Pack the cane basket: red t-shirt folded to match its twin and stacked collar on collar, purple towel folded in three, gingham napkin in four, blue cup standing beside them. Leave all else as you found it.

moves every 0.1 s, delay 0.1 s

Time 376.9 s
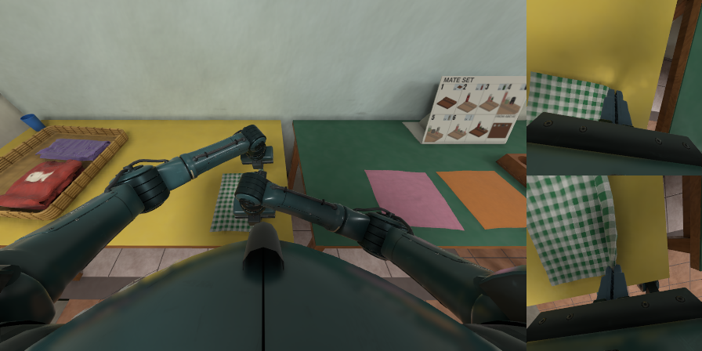C550 R490631317504599515600496500002e559592290 L489631376507594534600493500002e431573305 E500550

R476495500 L475495500499500497500
R476499499500500499500 L475499501499500497500e477499496
R476501500500500499500 L475502501500500497500e477499495
R476505500500500498500 L476505501500500497500
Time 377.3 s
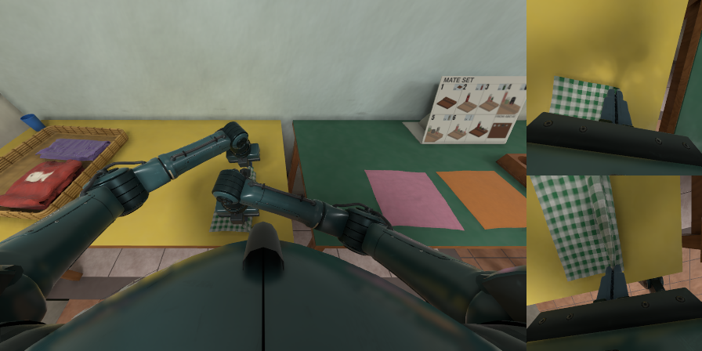C550 R479630317506599515600494500002e548591291 L478630376511594533599488500002e421572303 E500550

R477508500 L477508500500500497500
R479511500501500499500 L479512500500500497500
R482513500500500499500 L482514500500500497500
R485516500500500499500 L484516501500499497500
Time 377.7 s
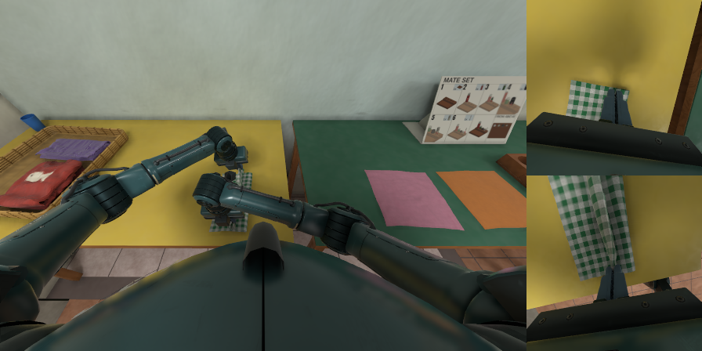C550 R471634317508598516600492500002e540590291 L470634376515593533599484500002e415574300 E500550

R488519500500500499500 L487519500500499497500
R492520500500500499500e490499497 L491521500500500497500
R495519500500500499500e493499498 L495520500
R498512500 L498512500500500499500
